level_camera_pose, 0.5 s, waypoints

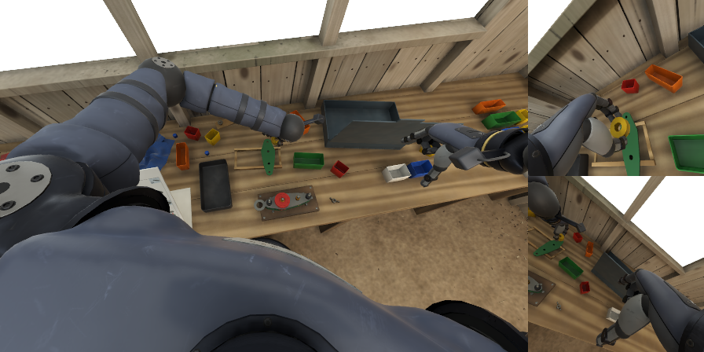R 356 406 225, 0 100 -1, -9 1 100, 71, tips 15 -12 123, 16 104 124, 6 44 75, -10 40 66, -21 39 60. L 47 617 429, 0 100 0, 35 0 -94, 33, tips 15 -22 124, 24 -70 125, 7 -70 126, -10 -42 56, -22 -42 51. Base. Head 20 66. Camera 1588, 0 91 41, 100 0 0
R589602306500600499491501600071t500500500i500500500m500500500r500500500l500500500 L512654357500600500535500406033t500500500i500500500m500500500r500500500l500500500 B500500500 E500500

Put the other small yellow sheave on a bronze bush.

R589601306500600499491501600070t499500501i500502499 L522650328500600499508499400018t501486497i498506499m500507498r500498499
